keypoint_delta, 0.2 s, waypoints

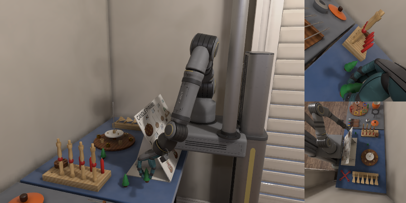R -20 473 744, 0 100 1, -90 0 43, 13, tips 12 25 104, 21 49 105, 6 52 106. Base. Camera 537, 0 25 97, 100 0 0

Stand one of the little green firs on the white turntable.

R442469532487499506518499503t504521493i497489495m499488495 B500500500
